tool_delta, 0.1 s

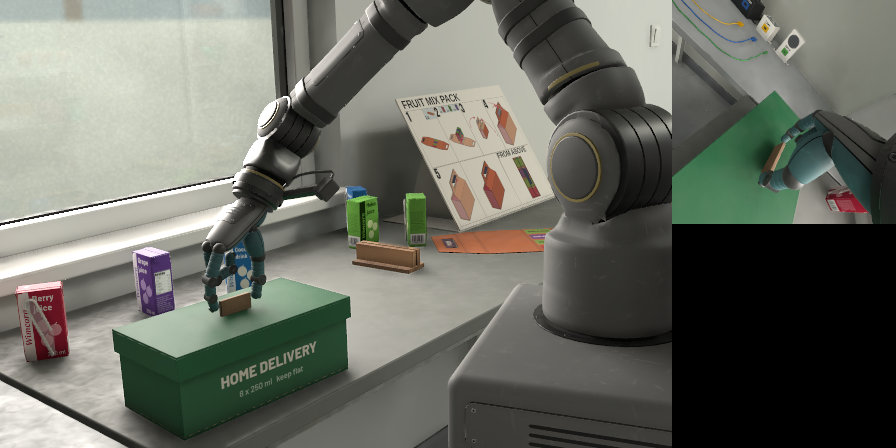R -133 291 901, -2 100 0, -71 -1 -70, 34, tips 13 7 104, 13 69 105, 5 37 53. Base. Camera 408, -1 23 97, 100 4 0

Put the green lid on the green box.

R500500486500500500515t500491500i500512500m500499507 B500500500
